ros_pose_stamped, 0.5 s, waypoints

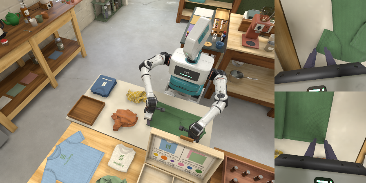R 583 -112 831, 0 0 -100, 99 10 0, 34. L 639 211 831, 0 0 -100, -99 -11 0, 34. Base. Camera 1236 134 2018, -57 -31 -76, -48 88 0
right_pose: {position: {x: 0.5834, y: -0.1119, z: 0.8309}, orientation: {x: -0.669, y: -0.743, z: 0.002, w: 0.001}}
right_gripper: {position: 0.0341}
left_pose: {position: {x: 0.6395, y: 0.2109, z: 0.8309}, orientation: {x: 0.745, y: -0.667, z: 0.003, w: 0.000}}
left_gripper: {position: 0.0338}
base: {forward: 0.0000, left: 0.0000, turn_left: 0.000}

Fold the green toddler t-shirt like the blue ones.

right_pose: {position: {x: 0.5832, y: -0.1119, z: 0.8133}, orientation: {x: -0.669, y: -0.743, z: 0.002, w: 0.001}}
left_pose: {position: {x: 0.6400, y: 0.2111, z: 0.8133}, orientation: {x: 0.746, y: -0.666, z: 0.003, w: 0.000}}
base: {forward: -0.0002, left: 0.0000, turn_left: 0.000}
